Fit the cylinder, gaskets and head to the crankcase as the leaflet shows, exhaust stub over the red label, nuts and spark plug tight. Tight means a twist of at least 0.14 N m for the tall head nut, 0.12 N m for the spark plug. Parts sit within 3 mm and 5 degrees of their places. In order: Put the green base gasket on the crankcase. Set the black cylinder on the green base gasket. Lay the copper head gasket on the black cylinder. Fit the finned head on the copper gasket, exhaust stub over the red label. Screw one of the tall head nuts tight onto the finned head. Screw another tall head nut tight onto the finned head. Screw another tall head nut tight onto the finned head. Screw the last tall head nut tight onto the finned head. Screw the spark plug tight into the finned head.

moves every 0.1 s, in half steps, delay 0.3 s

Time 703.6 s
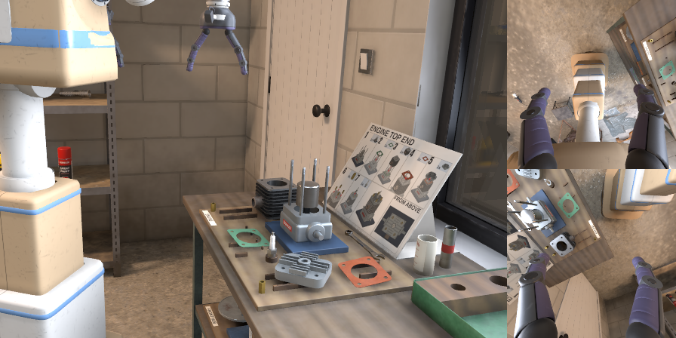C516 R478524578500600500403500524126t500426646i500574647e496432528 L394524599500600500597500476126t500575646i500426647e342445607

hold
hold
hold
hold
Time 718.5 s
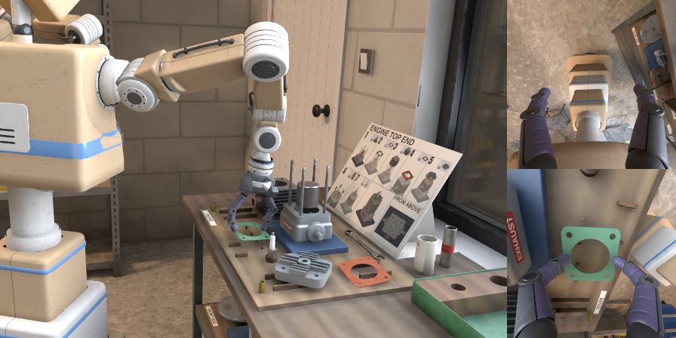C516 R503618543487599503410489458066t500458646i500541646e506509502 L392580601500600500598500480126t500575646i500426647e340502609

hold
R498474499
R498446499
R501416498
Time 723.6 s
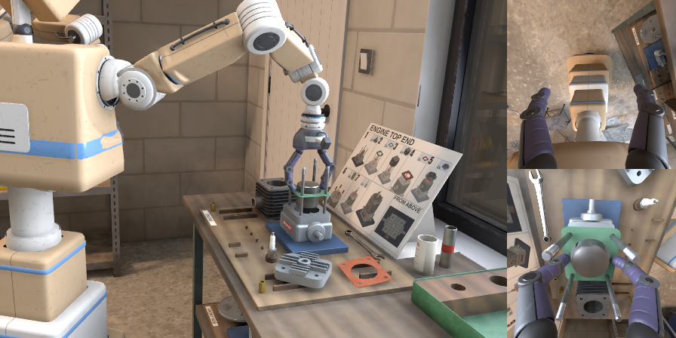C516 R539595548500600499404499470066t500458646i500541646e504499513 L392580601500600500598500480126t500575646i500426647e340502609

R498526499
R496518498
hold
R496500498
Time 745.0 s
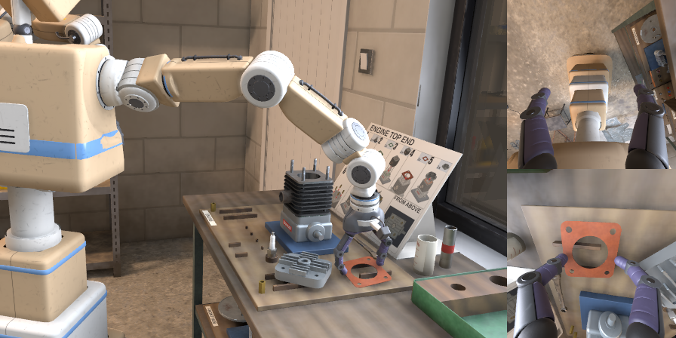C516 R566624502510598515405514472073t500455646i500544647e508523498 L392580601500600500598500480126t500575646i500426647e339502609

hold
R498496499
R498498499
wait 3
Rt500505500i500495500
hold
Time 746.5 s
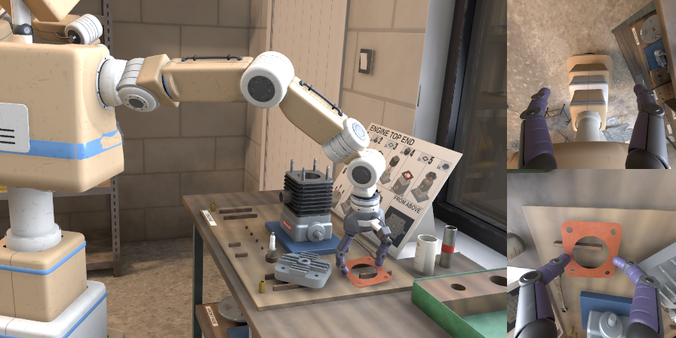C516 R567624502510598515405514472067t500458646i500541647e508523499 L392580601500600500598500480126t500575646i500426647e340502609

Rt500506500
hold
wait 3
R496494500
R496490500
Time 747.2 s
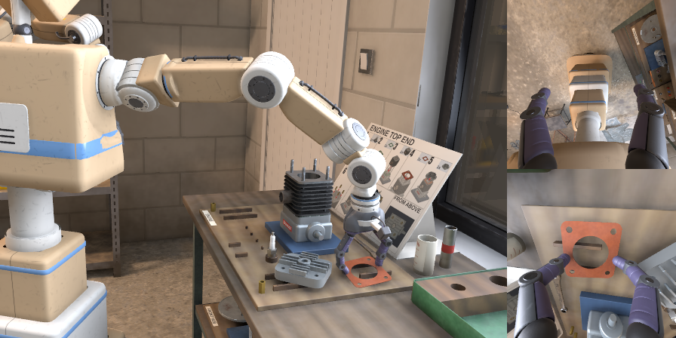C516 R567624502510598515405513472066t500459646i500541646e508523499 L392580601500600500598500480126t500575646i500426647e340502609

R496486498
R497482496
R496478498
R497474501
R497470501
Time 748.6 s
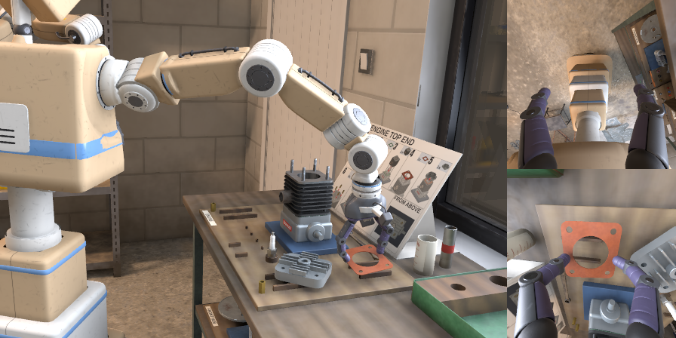C516 R567616502509598515405513472066t500458646i500541646e507517498 L392580601500600500598500480126t500575646i500426647e340502609

R464390553495500504500
R462386557494500506500
R460388556494500506500
R458390559494500506500
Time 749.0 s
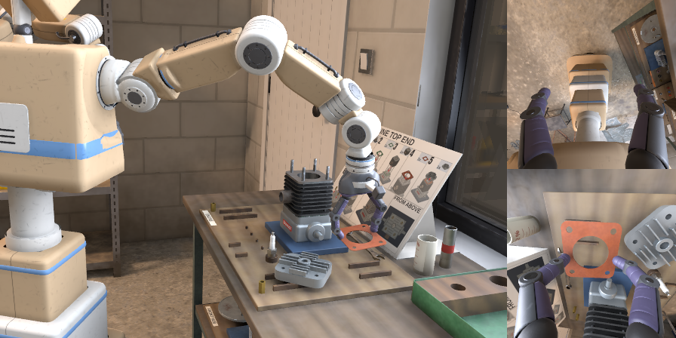C516 R561600510508599511405511472066t500459646i500541646e501500501 L392580601500600500598500480126t500575646i500426647e340502609

R458390564494500506500
R455396569493500505500
R450412582493500505500
R445434591494500506500e485474549
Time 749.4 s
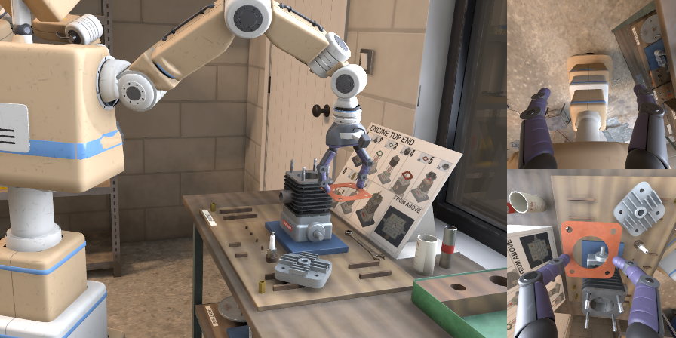C516 R555580520505600507404507471066t500458646i500541646e495488506 L392580601500600500598500480126t500575646i500426647e340502609

R447480592496500507500e510504528
R454522584e532528513
R469548556e537536504
R484548525e530532499
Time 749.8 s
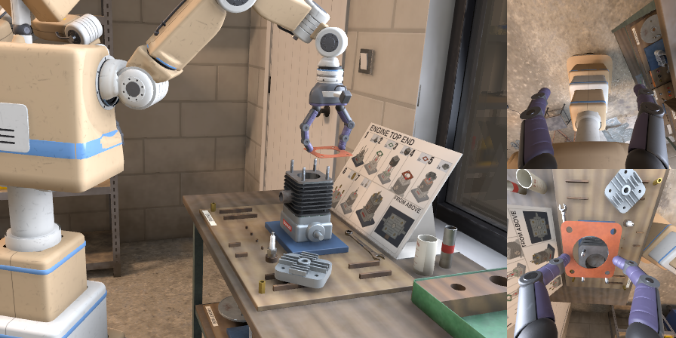C516 R545562537502600501404503471066t500458646i500541646e488477516 L392580601500600500598500480126t500575646i500426647e340502609

R493530505
hold
hold
R496496498
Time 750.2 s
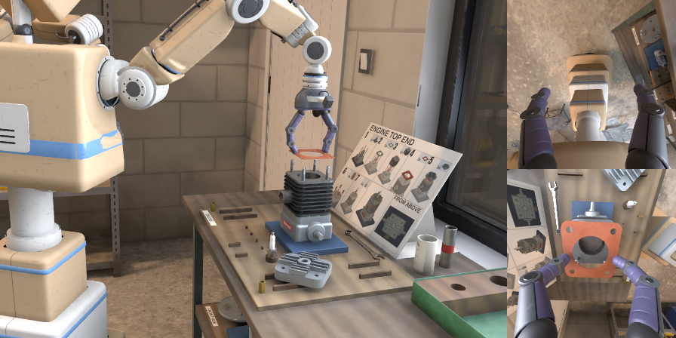C516 R539571550500600500404500471066t500458646i500541646e494483516 L392580601500600500598500480126t500575646i500426647e340501609

hold
R497500496500498500500
R497502496
R496504498
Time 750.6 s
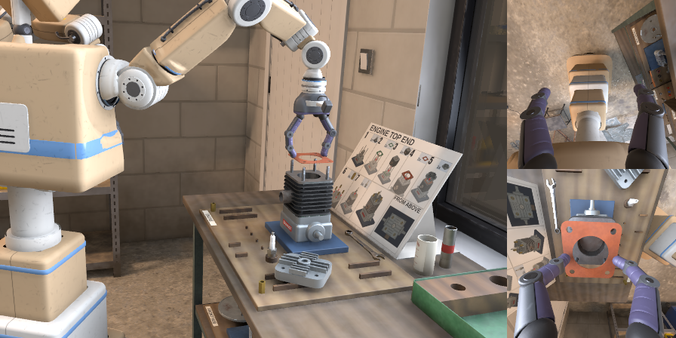C516 R539571550500600500404500471066t500458646i500541646e494483516 L392580601500600500598500480126t500575646i500426647e340502609

R496504498
R496506498
R498506499
R498506499
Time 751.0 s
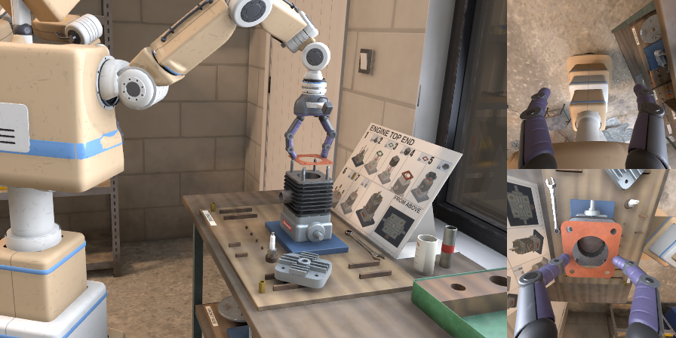C516 R539573550500600500405500470066t500458646i500541646e495484516 L392580601500600500598500480126t500575646i500426647e340502609

R496504498
R496504498
R496506498
hold
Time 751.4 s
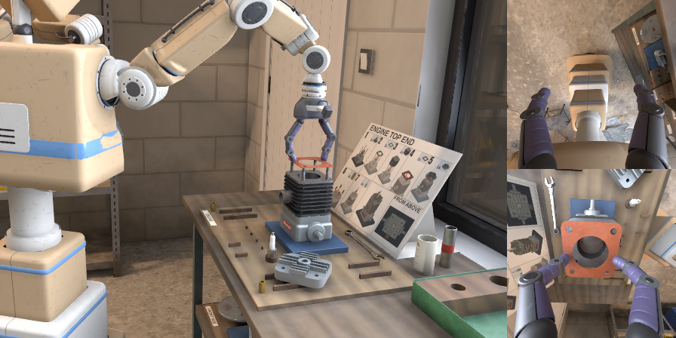C516 R539574550500600500405500470066t500458646i500541646e496485516 L392580601500600500598500480126t500575646i500426647e340502609

hold
hold
R496504498
R496514498
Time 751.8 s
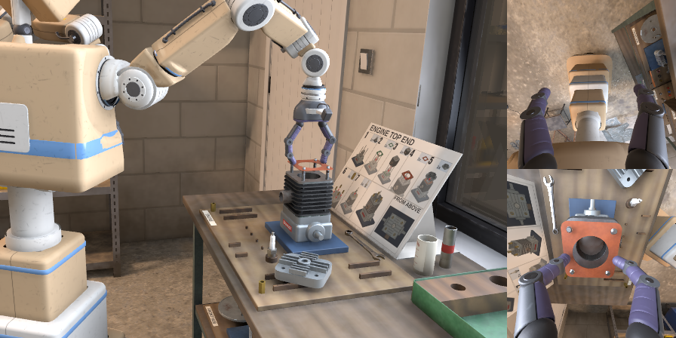C516 R539576550500600500405500470066t500459646i500541646e496486515 L392580601500600500598500480126t500575646i500426647e340502609

R499520497
R499522497
R496518498
R496512498
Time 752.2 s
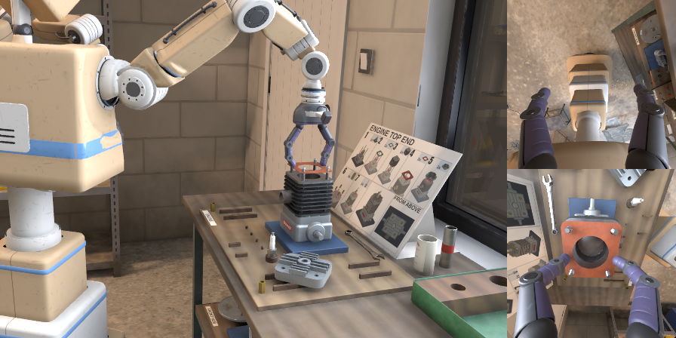C516 R539578550500600500405500470066t500459646i500541646e497486515 L392580601500600500598500480126t500575646i500426647e340502609

R496504498
hold
hold
hold
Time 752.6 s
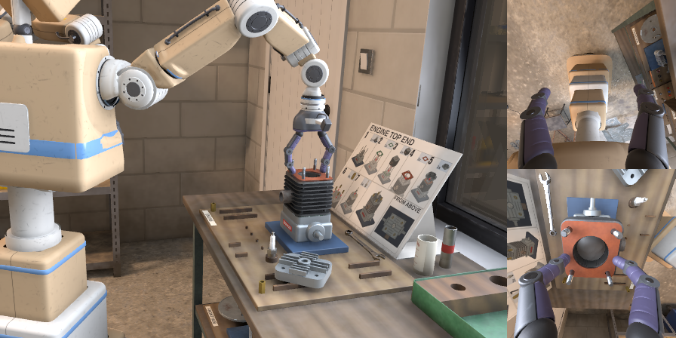C516 R539582549500600500405500470066t500459646i500541646e498489515 L392580601500600500598500480126t500575646i500426647e340502609

Rt500501500i500496500
Rt500493500i500505500
Rt500488500i500512500
Rt500488500i500513500
R496498498
hold
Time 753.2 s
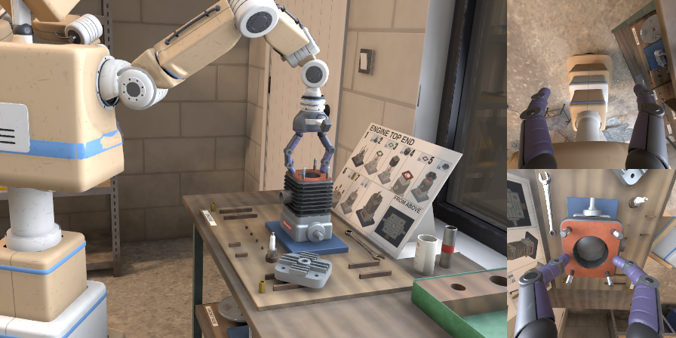C516 R539582549500600500405500470067t500457646i500541646e499489515 L392580601500600500598500480126t500575646i500426647e340502609

hold
hold
hold
R498494499
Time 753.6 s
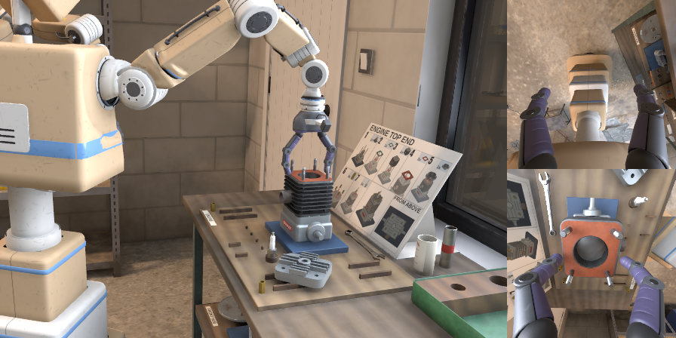C516 R539582549500600500405500470091t500446646i500554647e499489515 L392580601500600500598500480126t500575646i500426647e340502609

R498484499
R496470498
R496454498
R496440498
R496438498
R496446498
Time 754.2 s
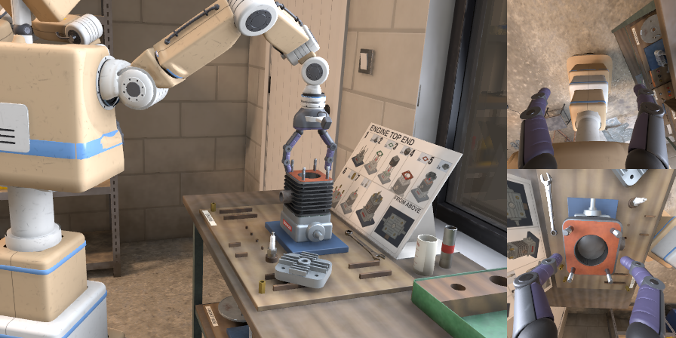C516 R539580550500600500405500470092t500446646i500554647e498487515 L392580601500600500598500480126t500575646i500426647e340502609

R496466498
hold
hold
hold
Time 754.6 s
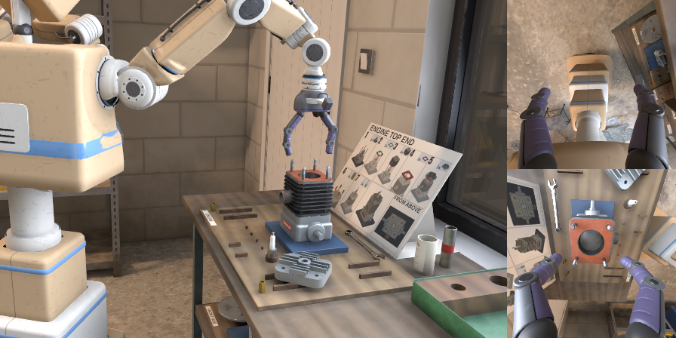C516 R539568550500600500405500470092t500446646i500554647e493481516 L392580601500600500598500480126t500575646i500426647e340502609

hold
R493498471500510500500t500495500i500505500
R490500440500520500500t500483500i500517500
R487504413500526500500
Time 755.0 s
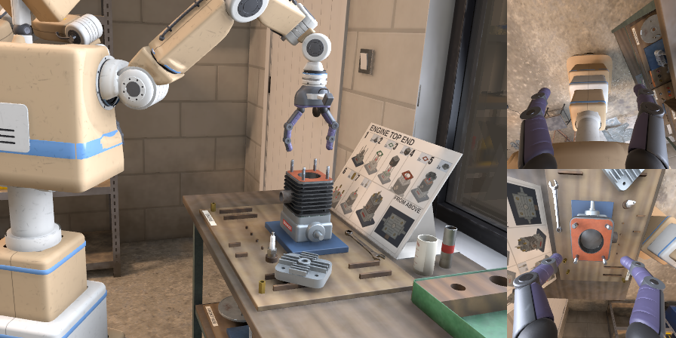C516 R539567550500600500405500470092t500446646i500554647e493481516 L392580601500600500598500480126t500575646i500426647e340502609

R483514395498532499500
R484530393498536499500t500497499
R485542396500536500500
R487556399500536500500
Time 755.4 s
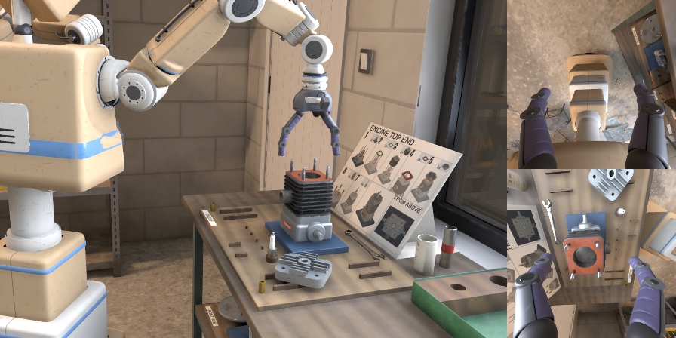C516 R537569536500600500401500484123t500430646i500569647e491482508 L392580601500600500598500480126t500575646i500426647e340502609

R489566405498536499500
R490574410497536501500t500501500
R492578416497536501500
R493580425498534499500
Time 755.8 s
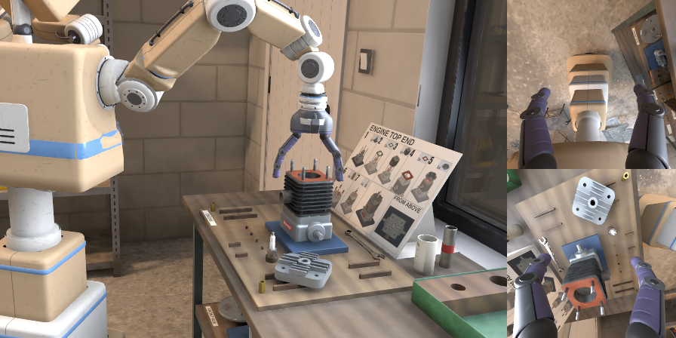C516 R535579516500600501400500510126t500428646i500571646e487486492 L392580601500600500598500480126t500575646i500426647e340502609

R493582434499530497500
R493572455501518498500
R496558475
R497532489498502499500
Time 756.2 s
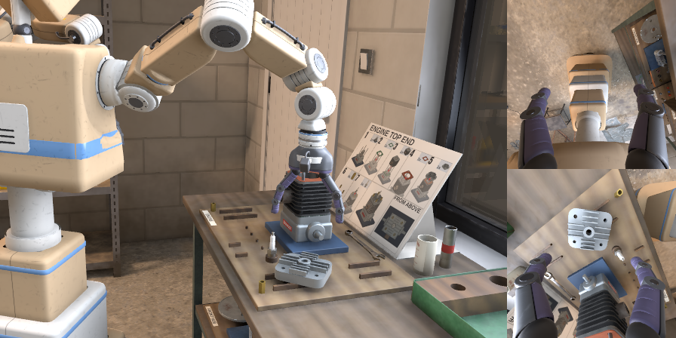C516 R533596499500600500406500534125t500429646i500571646e488495483 L392580601500600500598500480126t500575646i500426647e340502609

hold
hold
hold
R498520499
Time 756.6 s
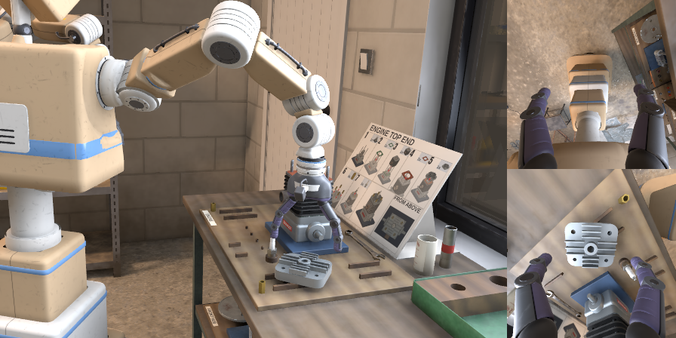C516 R533606494500600500408500540125t500429646i500571646e490502480 L392580601500600500598500480126t500575646i500426647e340502609

R498544499
R498560499
R499558497
R498546499
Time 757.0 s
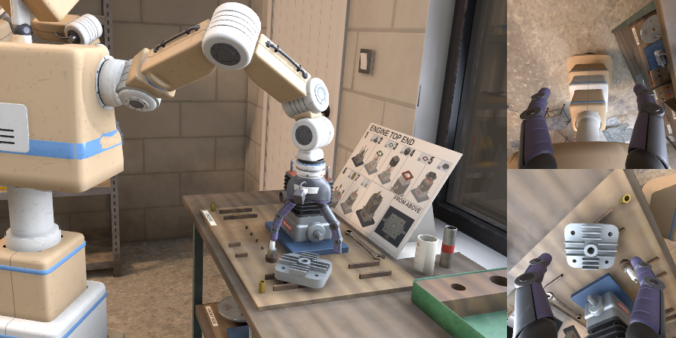C516 R533611494500600500408500540125t500429646i500571646e491505480 L392580601500600500598500480126t500575646i500426647e340502609

R496532498
R496516498
hold
hold
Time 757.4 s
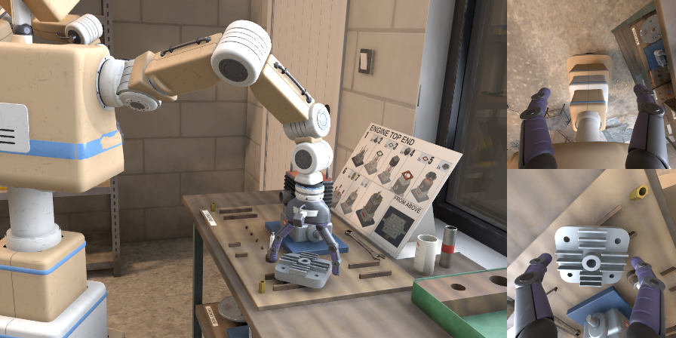C516 R533621494500600500408500540125t500429646i500571646e494510481 L392580601500600500598500480126t500575646i500426647e340502609

hold
Rt500505500i500495500
hold
Rt500504500i500495500
Rt500503500i500495500
Ri500495500
Rt500502500i500495500
Rt500503500i500495500
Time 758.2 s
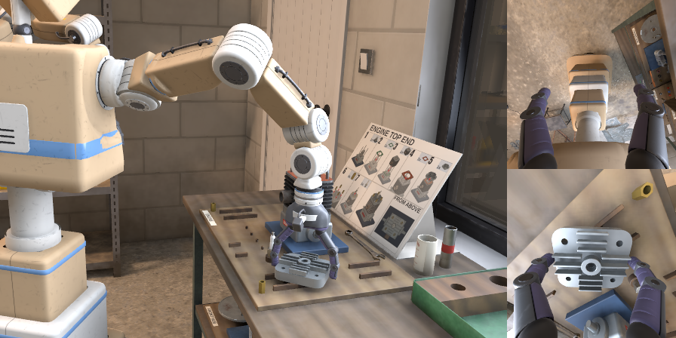C516 R533622494500600500408500540113t500435646i500564647e495512481 L392580601500600500598500480126t500575646i500426647e340502609

Rt500503500i500499500
Rt500502500i500501500
Rt500511502i500481502
Rt500524502i500460499
Rt500535500i500445492
Rt500535499
Rt500536498i500446491
hold
Rt500536498
hold
R497494501
R497490501
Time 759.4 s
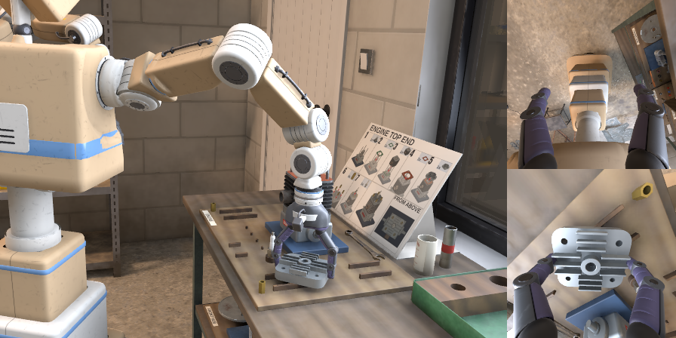C516 R533622494501600500408501540101t500440647i500558647e495512481 L392580601500600500598500480126t500575646i500426647e340502609

R498484499
R498474499
R496466498
R496458498
R496462498
hold
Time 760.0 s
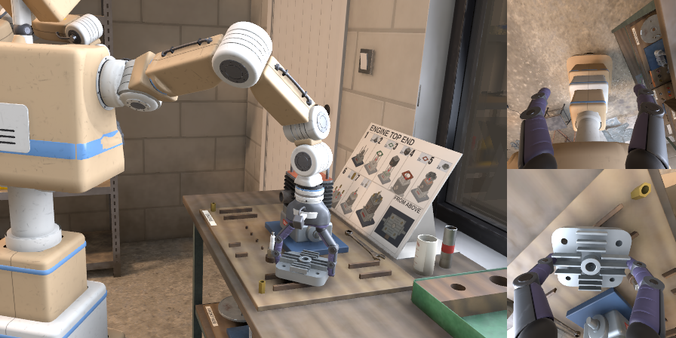C516 R533620495500600500408500540101t500440647i500558647e494510481 L392580601500600500598500480126t500575646i500426647e340502609

hold
hold
hold
hold
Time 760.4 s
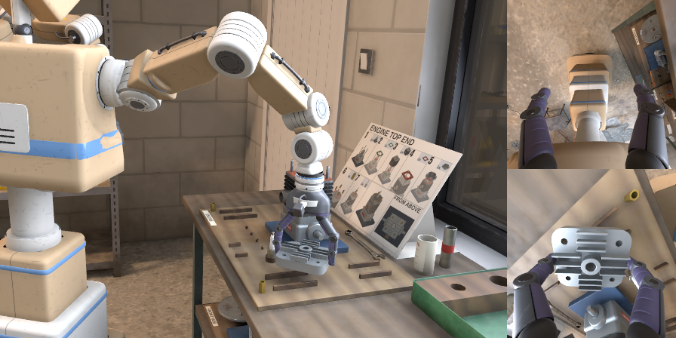C516 R533615494500600500408501540101t500440647i500558647e492507481 L392580601500600500598500480126t500575646i500426647e339502609

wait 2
R499472502500508500500
R499446506500516500500
R499416518500526500500
R500402530500532500500
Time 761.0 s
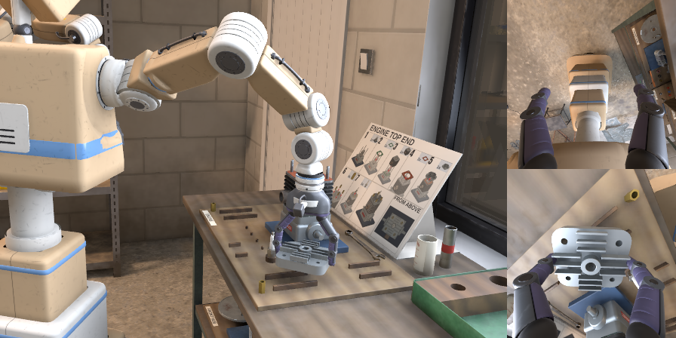C516 R533615494500600500408500540101t500440647i500558647e493507481 L392580601500600500598500480126t500575646i500426647e339502609

R504392543500536500500
R506392551501538498500
R508394557501538498500e500470525
R507398558502538501500e505474532
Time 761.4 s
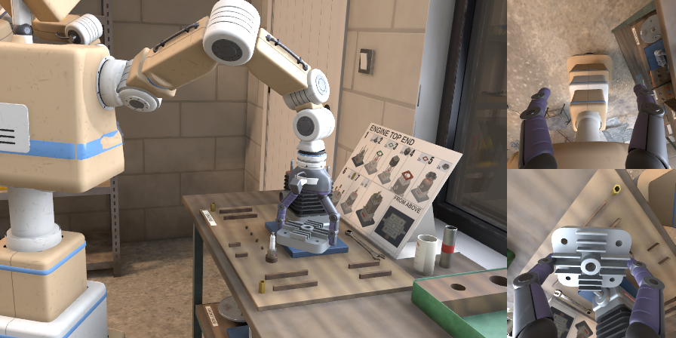C516 R533601498500600499416501554101t500440647i500558647e489500481 L392580601500600500598500480126t500575646i500426647e339502609

R505402565502538501500e509470542
R507408570503536499500e510468551
R508414577503536499500e510462565
R508422584503538499500e509460578
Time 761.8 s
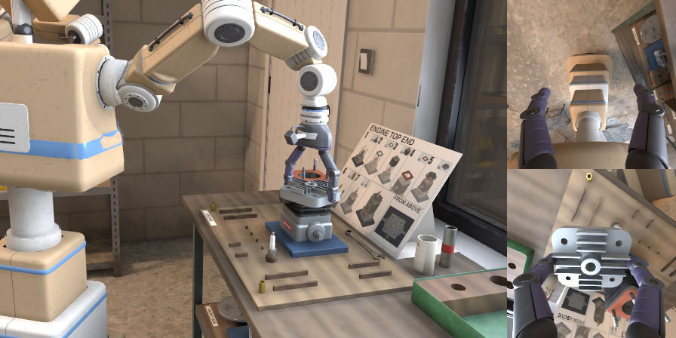C516 R536578511501600499436501577101t500440647i500558647e488490488 L392580601500600500598500480126t500575646i500426647e340502609

R507444595501538498500e517474580
R505470603501534498500e522486581
R504508600503520499500e528500573
R505534583e531514556
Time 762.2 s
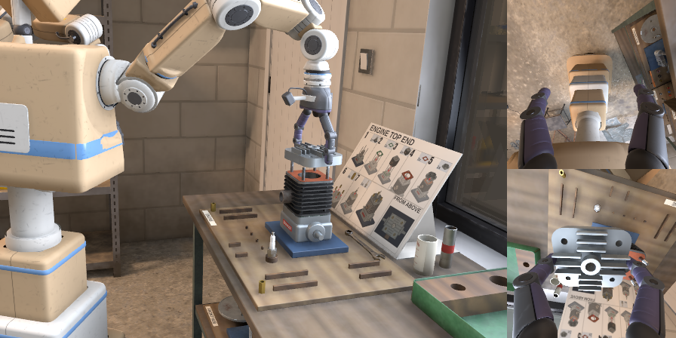C516 R537564525501600499456501590101t500440647i500558647e489484498 L392580601500600500598500480126t500575646i500426647e340502609

R502546551503500499500e531526531
R498544520e525528509
R496528503e516520500
Re508508502
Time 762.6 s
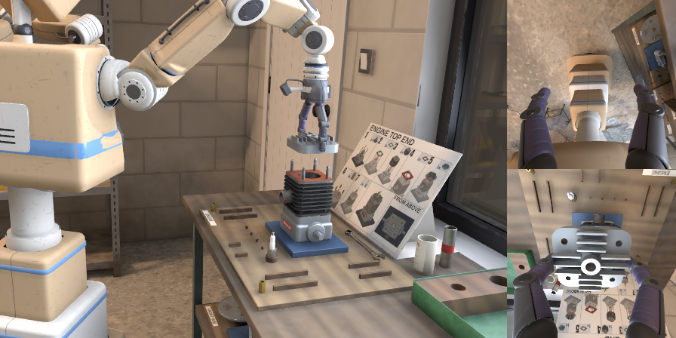C516 R539564545501600499471502596101t500440647i500558647e494484512 L392580601500600500598500480126t500575646i500426647e340502609

hold
R495492497500500500500
hold
R496496498
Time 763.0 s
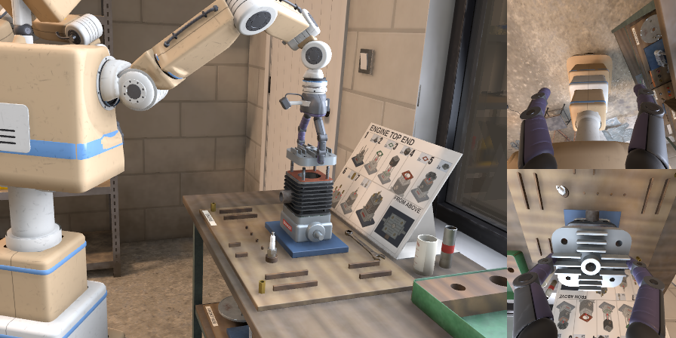C516 R539572548501600499471501596101t500440647i500558647e497487512 L392580601500600500598500480126t500575646i500426647e339501609

R496498498
R495502497
R495504497
R496506498
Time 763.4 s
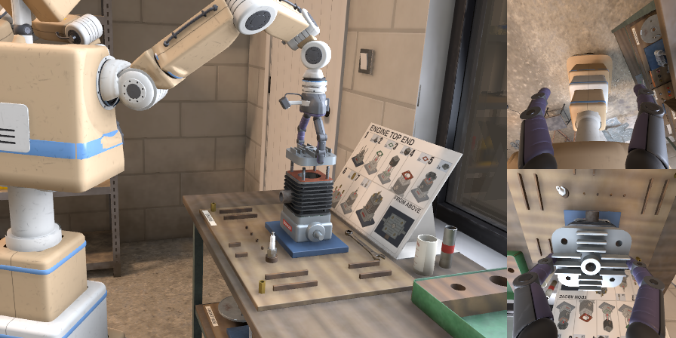C516 R539572548501600499471501596101t500440647i500558647e497487512 L392580601500600500598500480126t500575646i500426647e340502609

R496504498
R496502498
R496500498
hold
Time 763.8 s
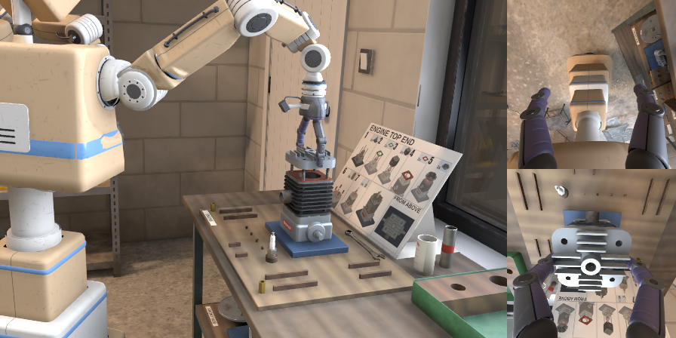C516 R539574548501600499471501596101t500440647i500558647e498488512 L392580601500600500598500480126t500575646i500426647e340502609

hold
hold
hold
hold
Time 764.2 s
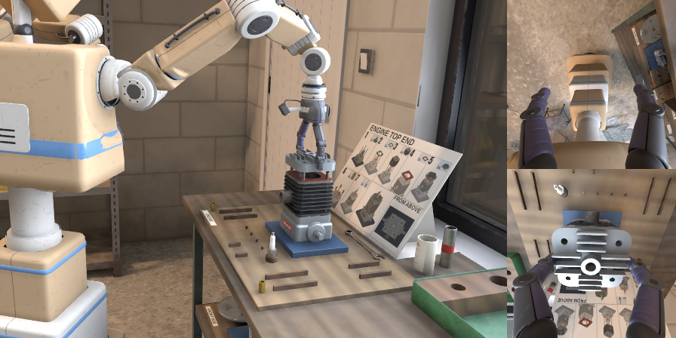C516 R539575548501600499471501596101t500440647i500558647e498489512 L392580601500600500598500480126t500575646i500426647e340502609

R496492495
hold
R496492498
hold
R496492498
R496494498
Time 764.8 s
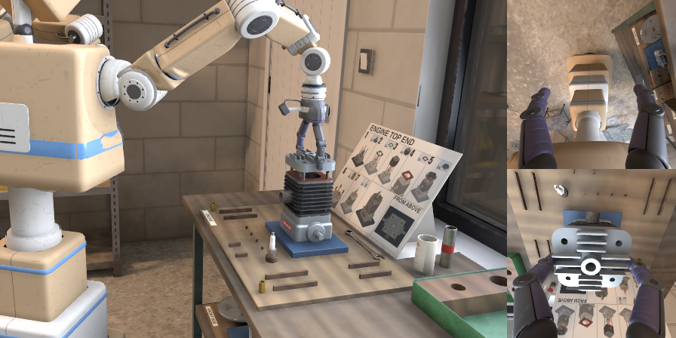C516 R539575548501600499471501596101t500440647i500558647e498489511 L392580601500600500598500480126t500575646i500426647e340502609

R496502498
R496510498
R496516498
R496518498
R496514498
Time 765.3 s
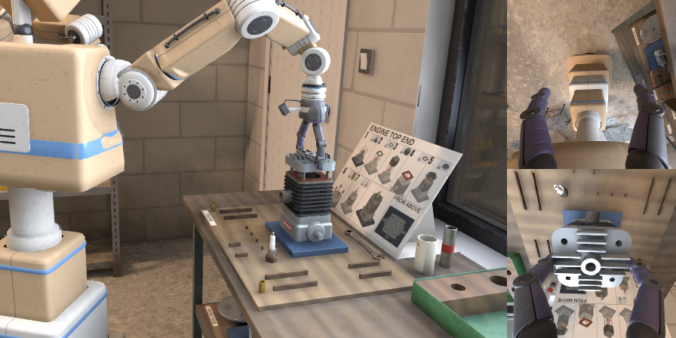C516 R539576548501600499471501596101t500440647i500558647e498489512 L392580601500600500598500480126t500575646i500426647e340502609

R496508498
hold
hold
hold
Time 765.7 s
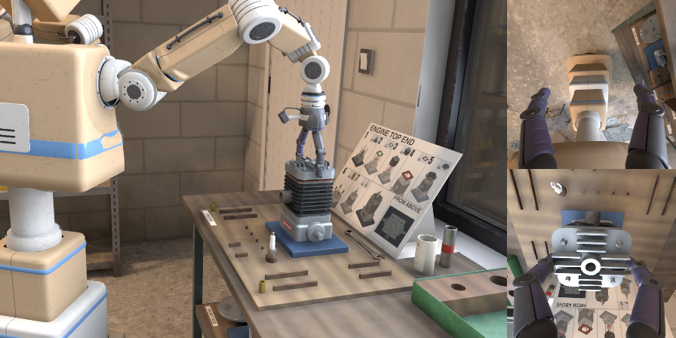C516 R539580548501600499471501596101t500440647i500558647e500492511 L392580601500600500598500480126t500575646i500426647e340502609

R496496498t500518501i500472500
Rt500499500i500500501
Rt500498500i500502500
Rt500496500i500504500
Rt500490500i500510500
R497498496i500511499
Rt500496499i500506499
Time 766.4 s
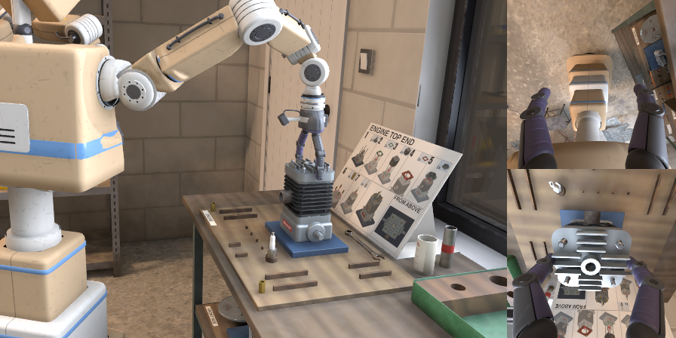C516 R539581548501600500471501596106t500438646i500560647e500493511 L392580601500600500598500480126t500575646i500426647e340502609

hold
R496490498t500501500i500499500
R496478498
R496464498
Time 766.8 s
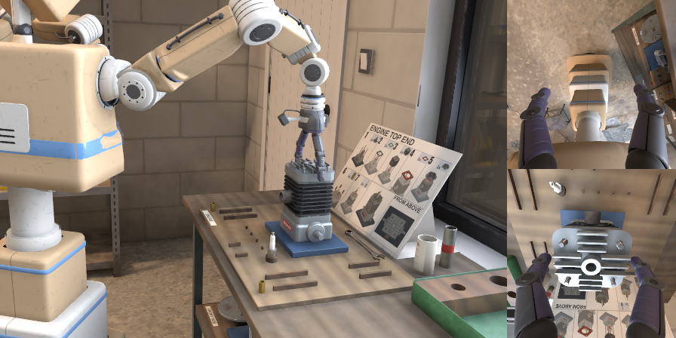C516 R539581548501600499471501596125t500429646i500570647e500493511 L392580601500600500598500480126t500575646i500426647e340502609

R496450500t500501500
R496442498
R496442498
R496456498
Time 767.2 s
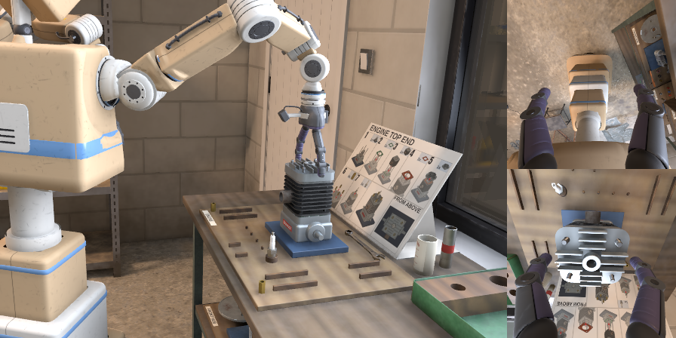C516 R539577548501600499471501596123t500429646i500569647e498489511 L392580601500600500598500480126t500575646i500426647e340502609

R496476498
hold
hold
hold
